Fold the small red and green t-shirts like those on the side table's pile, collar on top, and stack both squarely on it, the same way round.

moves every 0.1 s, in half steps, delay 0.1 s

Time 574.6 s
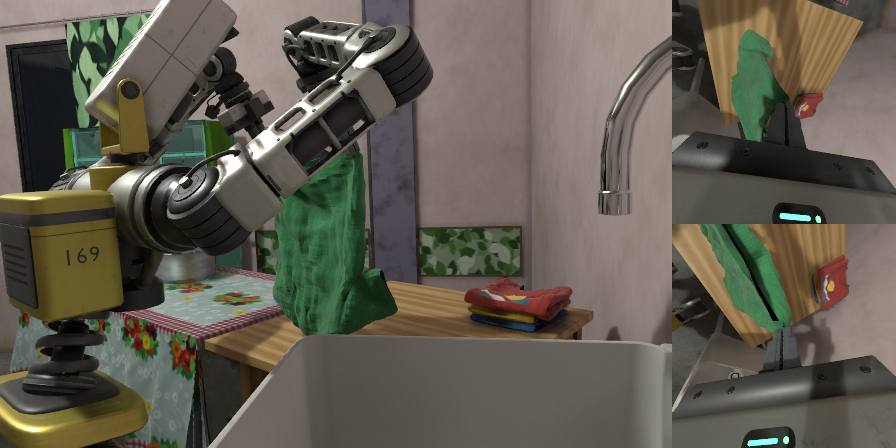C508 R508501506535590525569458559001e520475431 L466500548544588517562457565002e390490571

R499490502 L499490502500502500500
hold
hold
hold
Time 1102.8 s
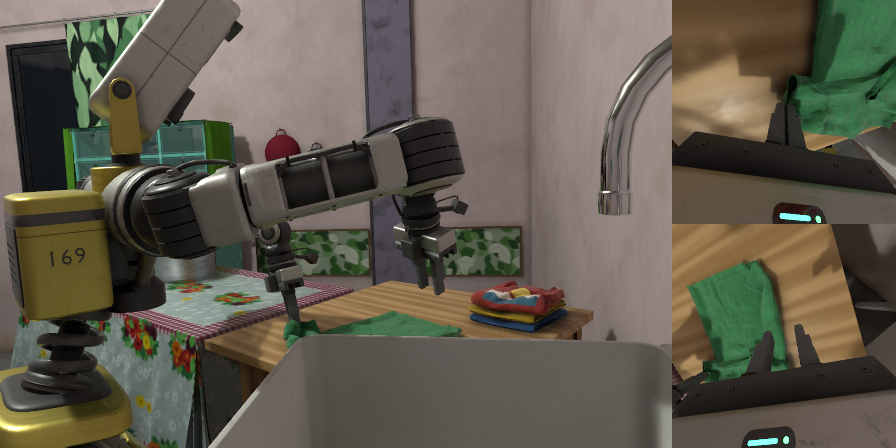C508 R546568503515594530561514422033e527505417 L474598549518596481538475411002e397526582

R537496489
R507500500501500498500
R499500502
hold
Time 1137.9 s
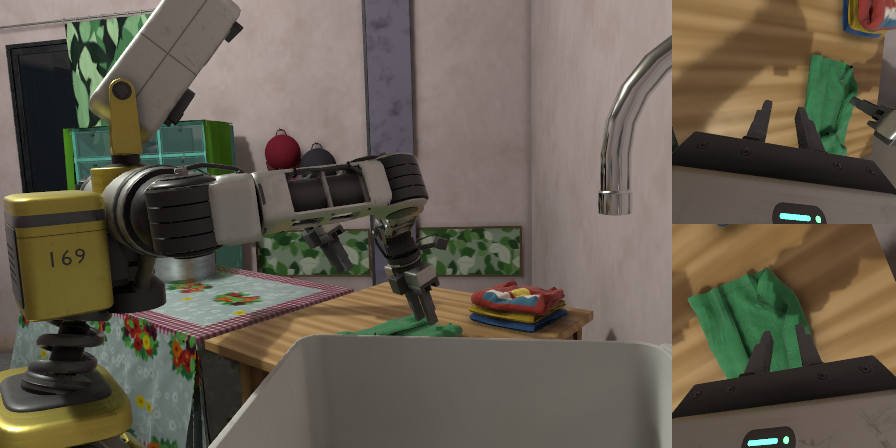C508 R544591526530594516548499413033e521515449 L504572573547588495546470416034e406518580

R499518502
R500520500
R499520502
R499518502
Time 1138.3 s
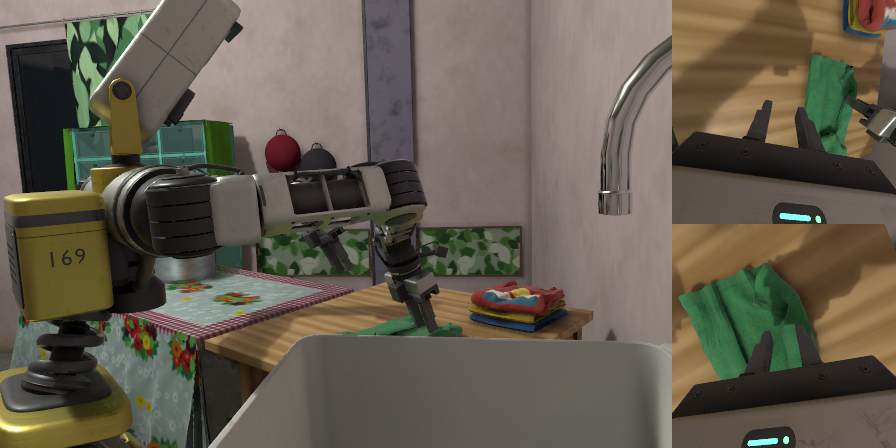C508 R544595526530594516548499413033e521518450 L504572573547588495546470416034e406518580

R499518502
R500518500
R500516500
R501510503
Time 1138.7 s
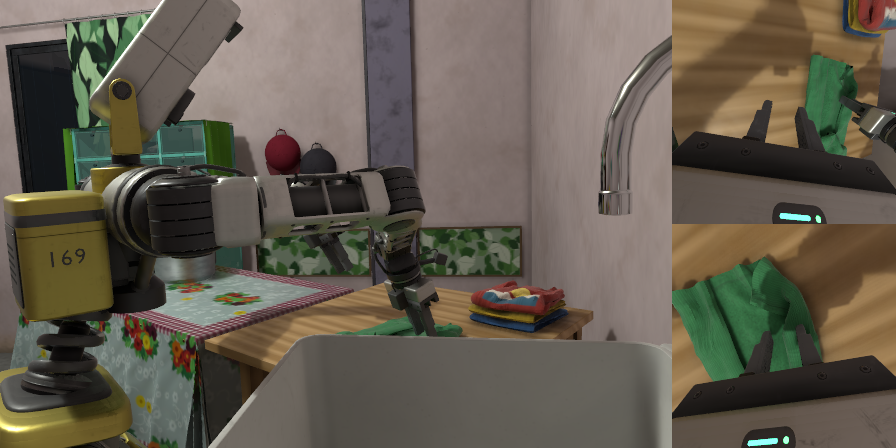C508 R544599526530594516549499413033e520520451 L504572573547588495546470416034e406518580

hold
hold
R498500499500500500494
R499500502
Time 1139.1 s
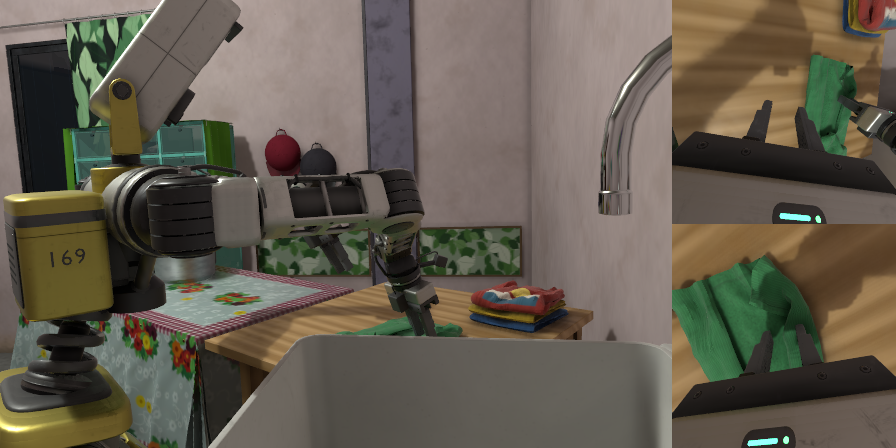C508 R544600527530594516549499413033e520521452 L504572573547588495546470416034e406518580

hold
hold
hold
R500500500500500500494
R499500502
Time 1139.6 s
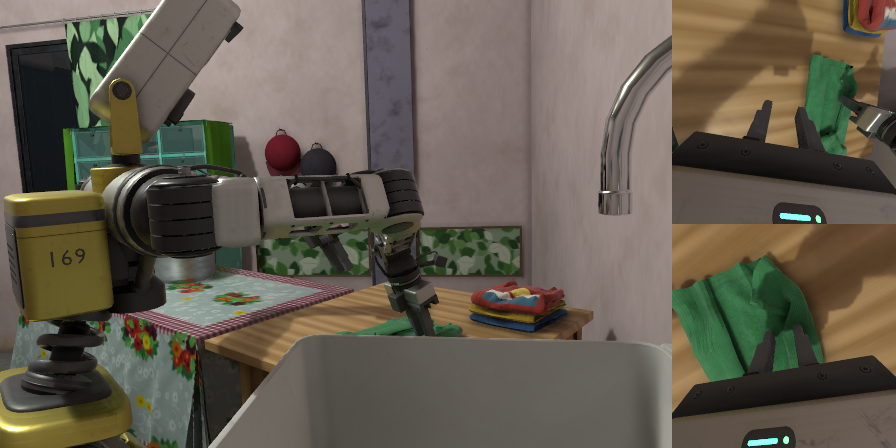C508 R544600527530594516549499413020e520521452 L504572573547588495546470416034e406518580

hold
hold
R500500500500500500493
R499500502
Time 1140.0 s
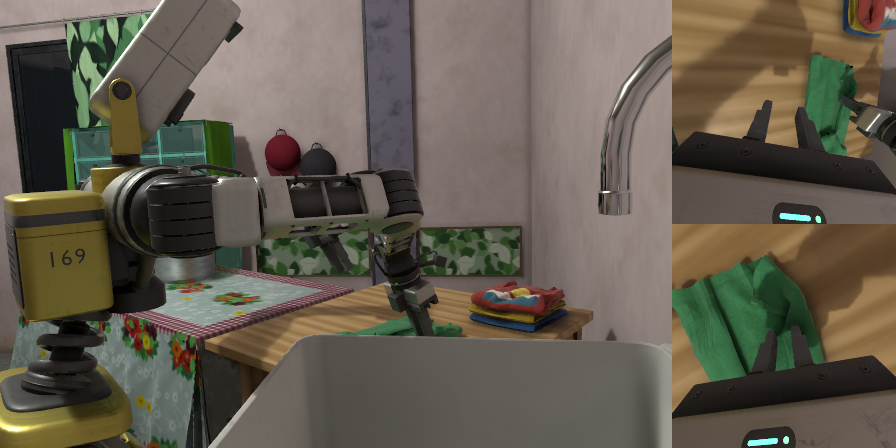C508 R543600527530594516549499413021e520521452 L504572573547588495546470416034e406518580

R499500502500500500486
R497500501
hold
R500500500
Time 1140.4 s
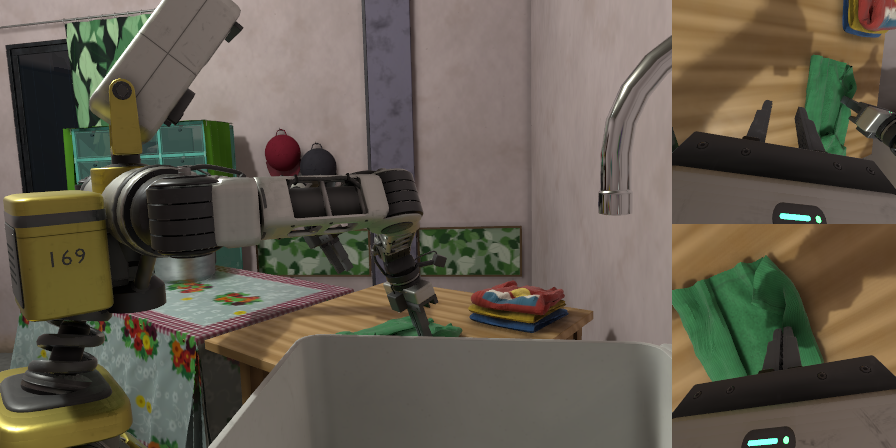C508 R543600528530594516549499413002e520521452 L504572573547588495546470416034e406518580

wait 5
R500498500
R500494500
R500490500
R500488500
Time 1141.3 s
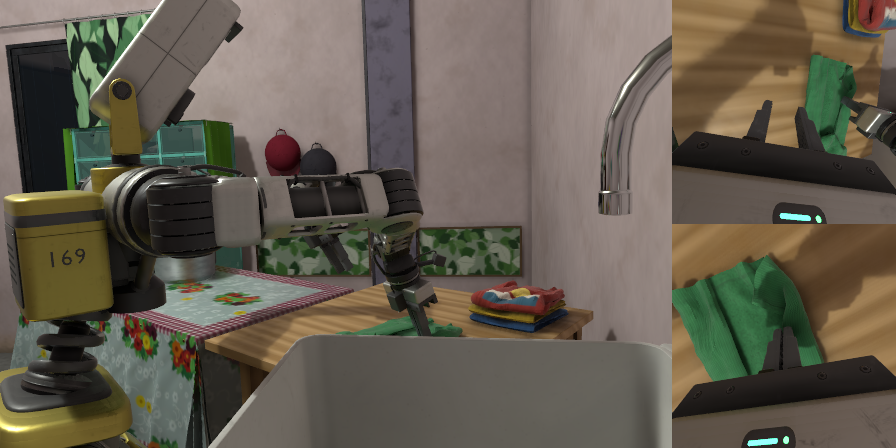C508 R543599528530594516549499413002e520521452 L504572573547588495546470416034e406518580

R500484500
R500486500
hold
hold
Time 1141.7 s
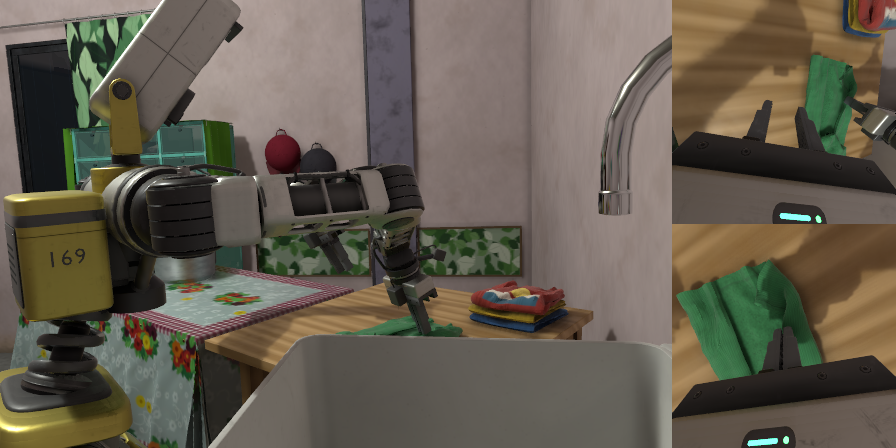C508 R543597527530594516548499413002e520519452 L504572573547588495546470416034e406518580

hold
R499494502503496499500
R498490503504492500500
R499488506505492499500
R499490506505492499500e503488495
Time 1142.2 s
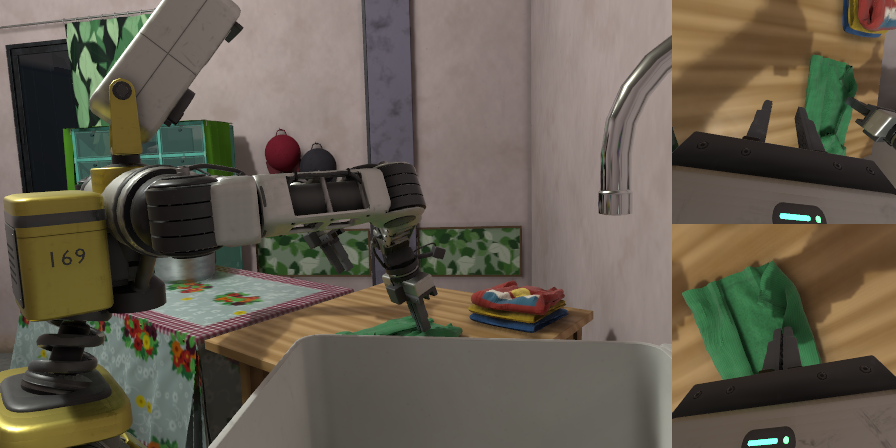C508 R543595528530594518551500414002e520518451 L504572573547588495546470416034e406518580

R497490505504492500500
R497492505504492500500
R497498505505492499500
R497498505505492499500
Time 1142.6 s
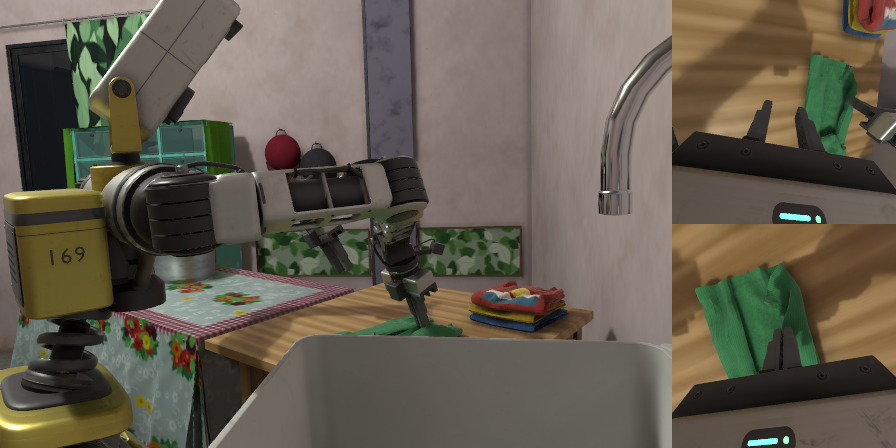C508 R542593529529593523556503417002e521517449 L503572573547588495546470416034e406517580

R497500505504494500500
R496500507504494500500
R494504506504494498500
R494506506505494499500
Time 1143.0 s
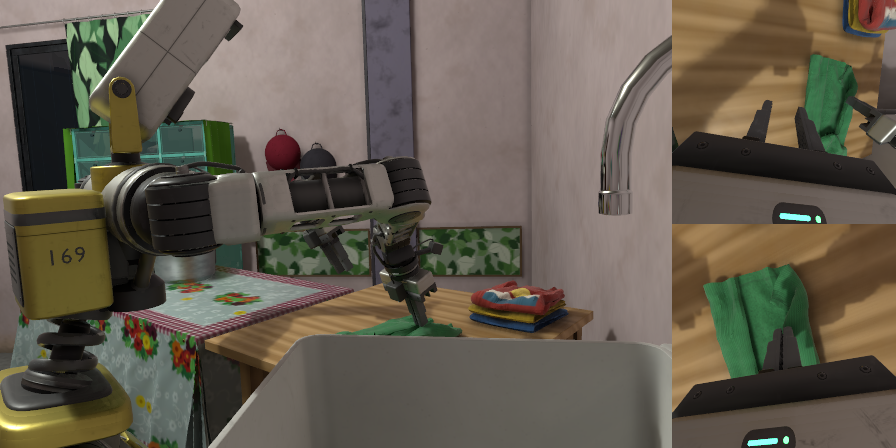C508 R542593530528592528560506420002e522517448 L504572573547588495546470416034e406518580

R494508506504496500500
R496510507504496500500
R495512509504494500500
R493512508504494500500
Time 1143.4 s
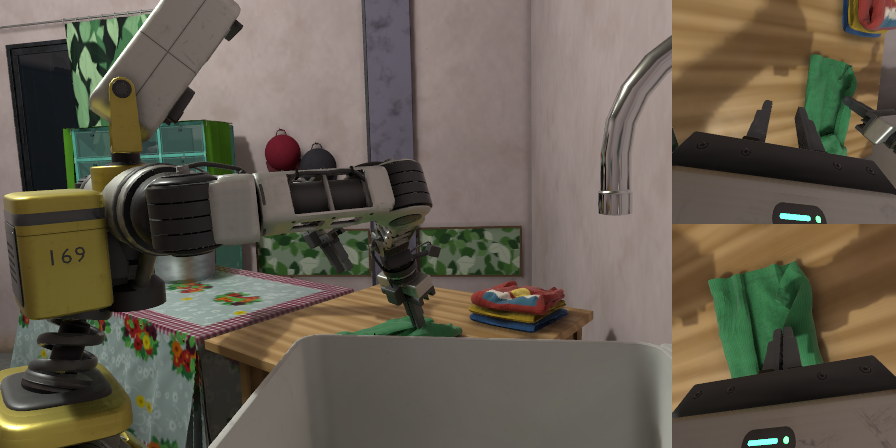C508 R540595532528590532563508423002e522518447 L504572573547588495546470416034e406517580

R495508504
hold
hold
hold
